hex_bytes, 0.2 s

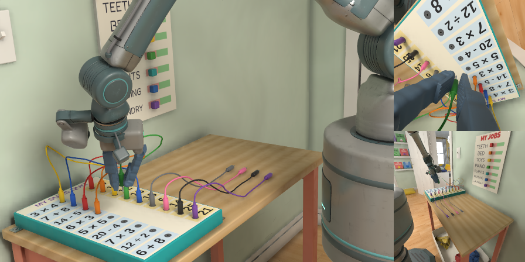R -186 403 1007, -5 93 37, -100 -3 -6, 10. Base. Camera 535, -2 29 96, 100 5 0

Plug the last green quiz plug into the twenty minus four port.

8B48169558187D983DFFF800800800
